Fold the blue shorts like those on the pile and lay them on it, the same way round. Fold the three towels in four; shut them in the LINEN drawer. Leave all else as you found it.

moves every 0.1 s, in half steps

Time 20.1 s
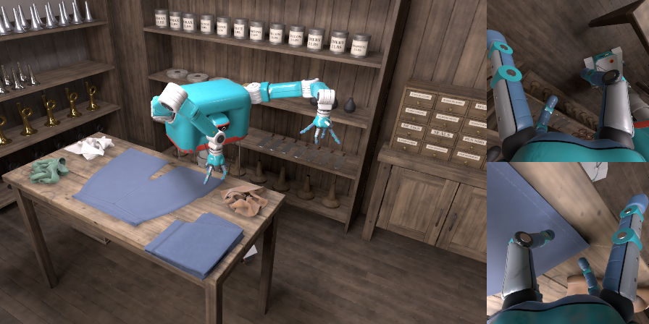C530 R476732619500600500587500451055t500465623i593500611m500534623r407500611e434625594 L598687635500600500446500416055t500534623i595500610m500466623r405500610e594646707

hold
hold
hold
R499498501
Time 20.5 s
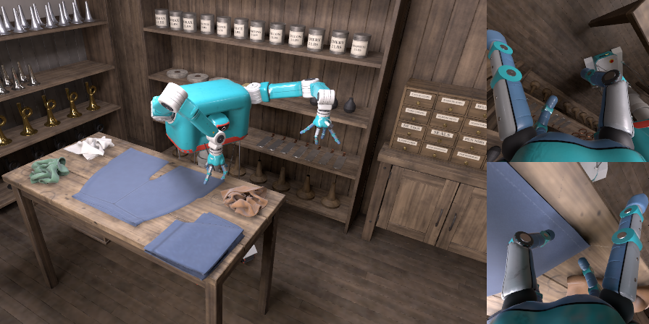C530 R476732619500600500587500451055t500465623i593500611m500534623r407500611e434625594 L598687635500600500446500416055t500534623i595500610m500466623r405500610e594647707

R499500501
R499502501
R500504500
R500506500
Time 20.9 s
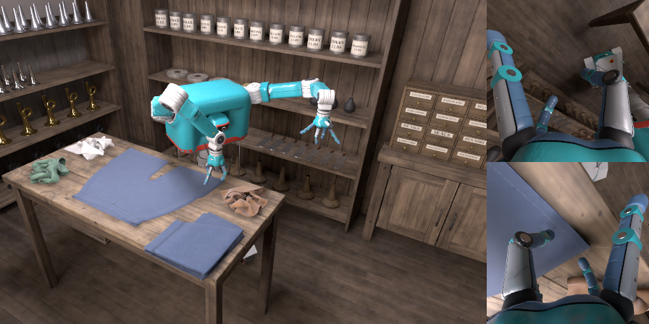C530 R476733619500600500587500451055t500465623i593500611m500534623r407500611e435625594 L598687635500600500446500416055t500534623i595500610m500466623r405500610e594647707

R499506501
R499506501
R500508503
R500508503
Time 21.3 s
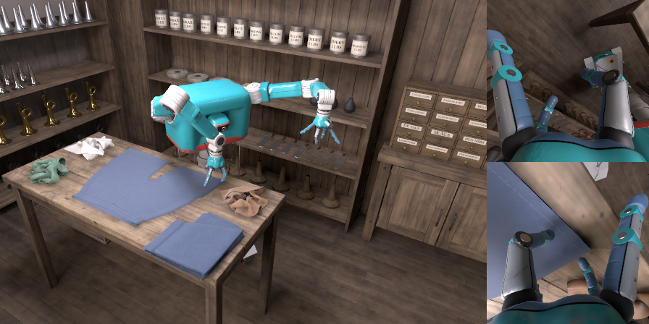C530 R476735619500600500587500451055t500465623i593500611m500534623r407500611e436627594 L598687635500600500446500416055t500534623i595500610m500466623r405500610e594647707

R499508501
R499508501
R499508501
R499508501
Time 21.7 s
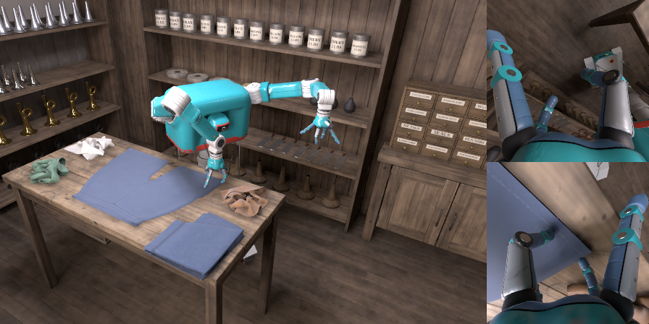C530 R476737619500600500587500451055t500465623i593500611m500534623r407500611e437628593 L598687635500600500446500416055t500534623i595500610m500466623r405500610e594647707

R499508501
R499508501501502501500
R499496501500500500500m500501500
R499496501500500500500
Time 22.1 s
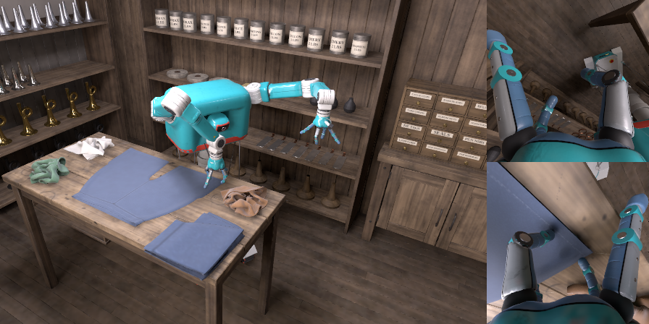C530 R476737619500600500587500451055t500465623i593500611m500534623r407500611e437629593 L598687635500600500446500416055t500534623i595500610m500466623r405500610e594647707

hold
hold
hold
hold
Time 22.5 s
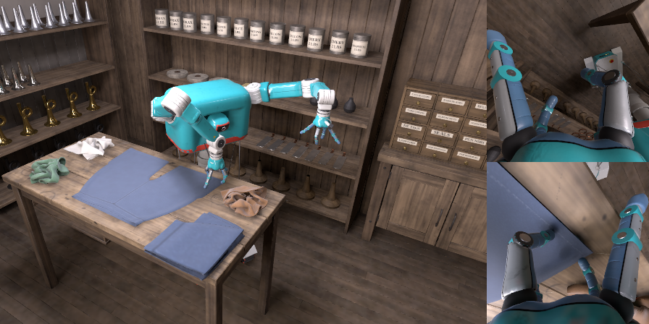C530 R476738619500600500587500451055t500465623i593500611m500534623r407500611e437629593 L598687635500600500446500416055t500534623i595500610m500466623r405500610e594647707

R499500501
Rt500501500
R499502501t500501501
hold
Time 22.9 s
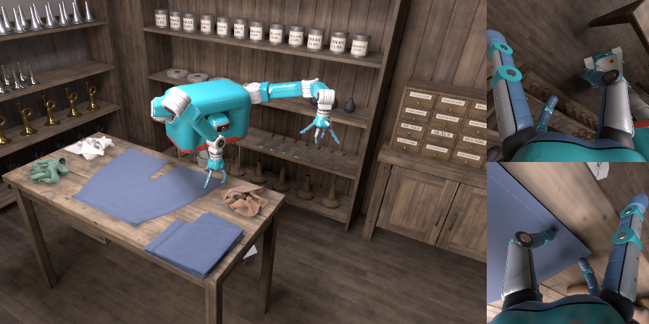C530 R476738620500600500587500451055t500466623i593500611m500534623r407500611e437629593 L598687635500600500446500416055t500534623i595500610m500466623r405500610e594647707

hold
hold
R500502500500500500500
Rm500500501
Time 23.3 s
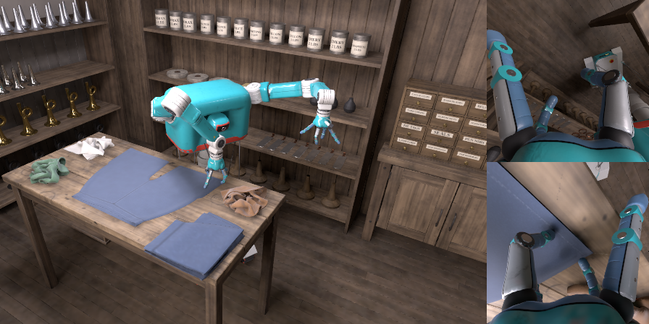C530 R476738620500600500587501451055t500466624i593500611m500534623r407500611e437629593 L598687635500600500446500416055t500534623i595500610m500466623r405500610e594647707

hold
hold
R499502501t500506499m500495500
R494502503
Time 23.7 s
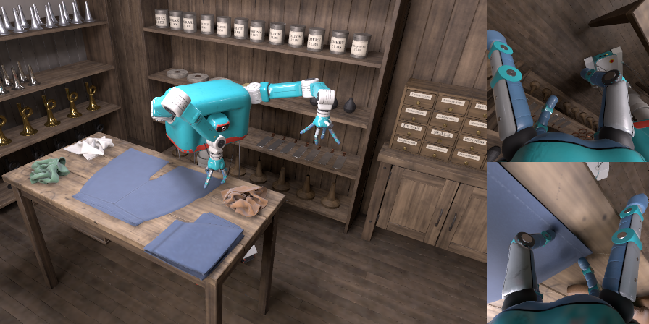C530 R476738620500600500587500451052t500467623i593500611m500533623r407500611e437629593 L598687635500600500446500416055t500534623i595500610m500466623r405500610e594647707

R493502504t500506500m500495500
R493502504t500505500m500495500
R494502503t500505500m500495500
R494502503t500505500m500495500
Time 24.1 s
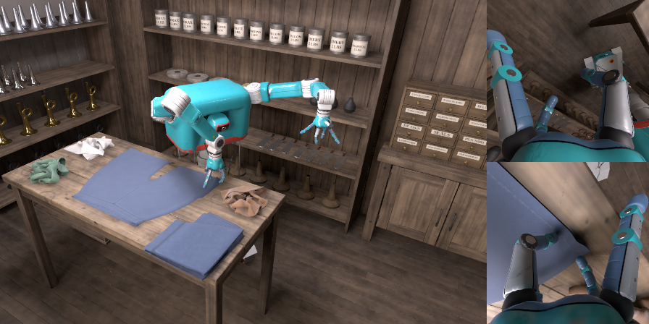C530 R475738620500600500587500451042t500473623i593500611m500528623r407500611e437629593 L598687635500600500446500416055t500534623i595500610m500466623r405500610e594647707

R494502503t500505500m500495500
R494502503t500505500m500495500
R494502503t500505500m500495500
R494502503t500505500m500495500
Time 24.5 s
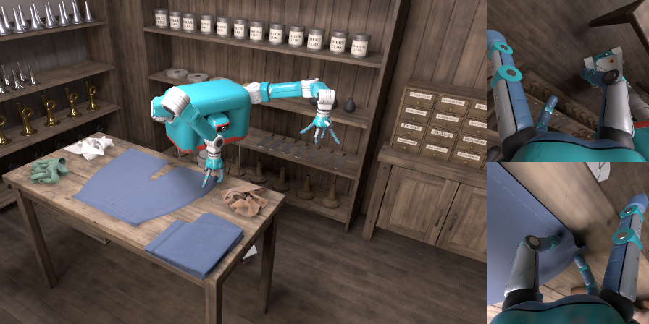C530 R473738621500600500587500451032t500478623i593500611m500523623r407500611e437629593 L598687635500600500446500416055t500534623i595500610m500466623r405500610e594647707

R496502504t500505500m500495500
R496502504t500505500m500495500
R494502503t500505500m500495500
R494502503t500505500m500495500
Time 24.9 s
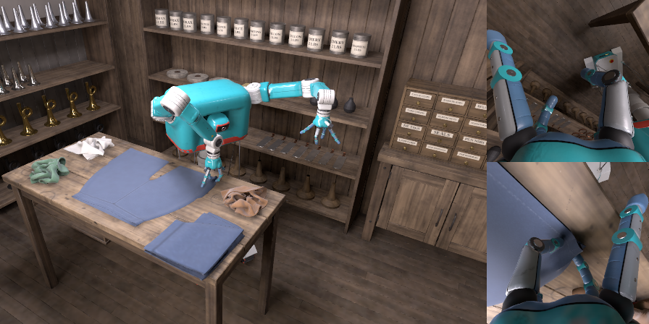C530 R472738621500600500587500451021t500483623i593500611m500518623r407500611e436628593 L598687635500600500446500416055t500534623i595500610m500466623r405500610e594647707

R496502504t500505500m500495500
R496500504t500505500m500495500
R494502503t500499500m500495500
R494502503m500494500
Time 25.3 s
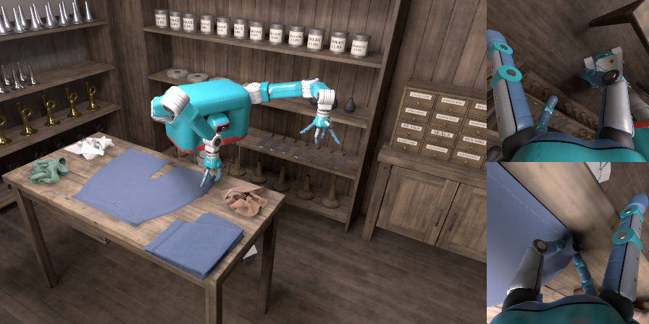C530 R471738622500600500587500451014t500486623i593500611m500514623r407500611e436628593 L598687635500600500446500416055t500534623i595500610m500466623r405500610e594647707

R496502504t500498500m500494500
R494502505m500494500
R494502505m500494500
Rm500494499
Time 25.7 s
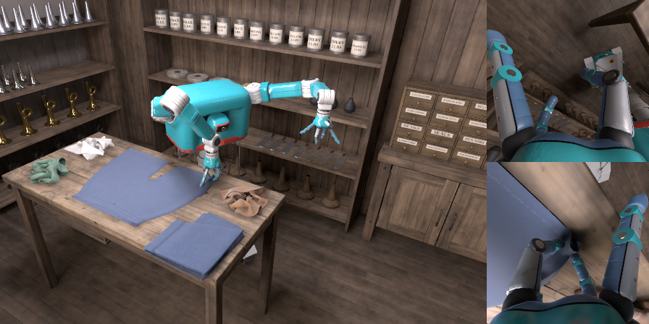C530 R471738622500600500587500451010t500485623i593500611m500508624r407500611e436628593 L598687635500600500446500416055t500534623i595500610m500466623r405500610e594647707

Rm500494499
Rm500493501
Rm500494502
Rt500505498m500490497
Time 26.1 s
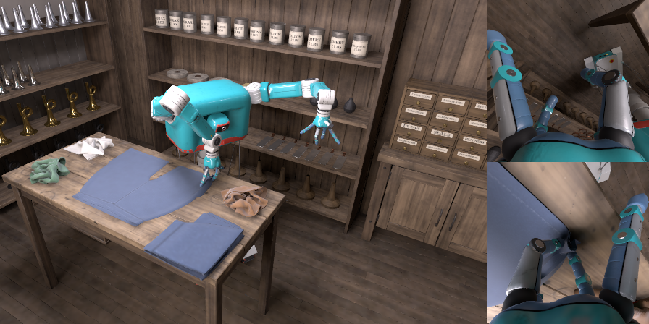C530 R471737622500600500587500451005t500483624i593500611m500502625r407500611e436628593 L598687635500600500446500416055t500534623i595500610m500466623r405500610e594647707

R494504503t500517492i501500499m500480483r499500499
Rt500526484i498500502m500470468r502500502
Rt500527482i496500504m500468465r504500504
Ri495500504m500468467r505500504
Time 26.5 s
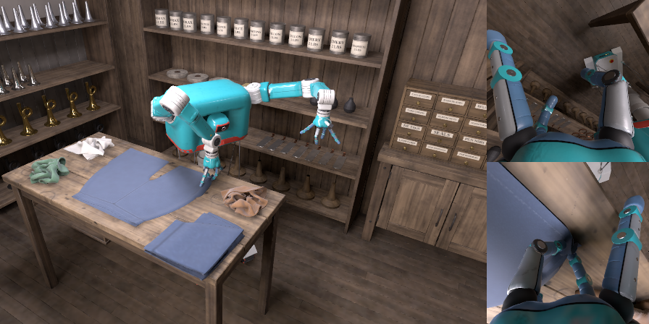C530 R470738622500600500587500451001t500488622i590500614m500502623r410500614e436628593 L598687635500600500446500416055t500534623i595500610m500466623r405500610e594647707

Ri495500504r505500504
Ri495500503r505500503
R499498501i497500502r503500502
R497488503i498500501r502500501
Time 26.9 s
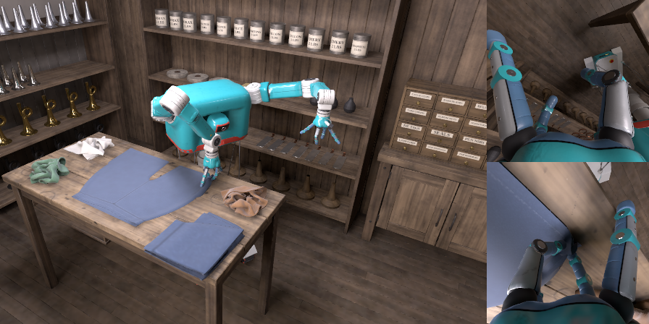C530 R470737622500600500587500451001t500488622i585500617m500502623r415500617e436628593 L598687635500600500446500416055t500534623i595500610m500466623r405500610e594647707

R493474501i496500502r504500502
R490458501
R486448500i496500502r504500502
R483446499i496500502r505500502
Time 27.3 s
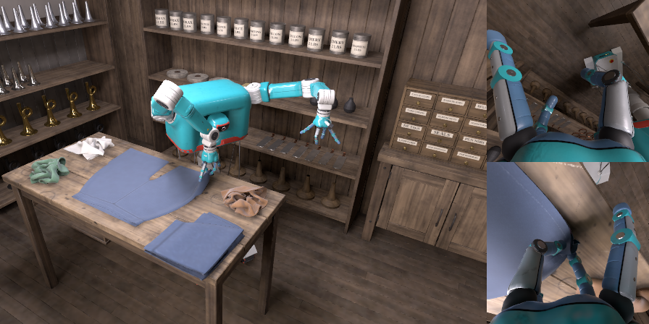C530 R468729622500600500587500451001t500488622i581500619m500502623r419500619e430622594 L598687635500600500446500416055t500534623i595500610m500466623r405500610e594647707

R480446499i496500502
R479448501i496500502r505500502
R480452499
R484462501i497500501e466478510
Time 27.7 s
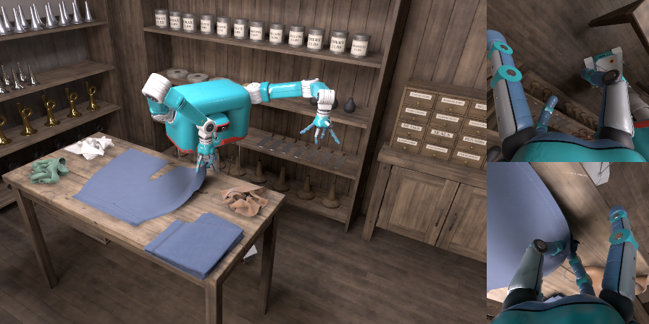C530 R464718622500600500587500451001t500488622i577500621m500502623r424500621e419616595 L598687635500600500446500416055t500534623i595500610m500466623r405500610e594647707

R490474501e480484508
Re491494503
hold
R499498501
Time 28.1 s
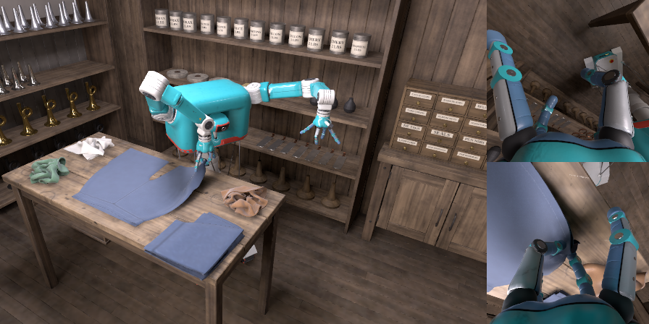C530 R463716622500600500587500451001t500488622i575500622m500502623r424500621e416614596 L598687635500600500446500416055t500534623i595500610m500466623r405500610e594647707

hold
hold
hold
B500500498
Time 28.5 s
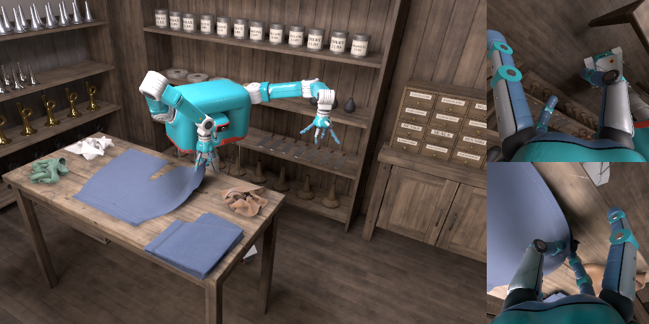C530 R463716622500600500587500451001t500488622i575500622m500502623r424500621e416614596 L598687635500600500446500416055t500534623i595500610m500466623r405500610e594647707

B500500490
B500500476
L497496500 B500499461
B500498450
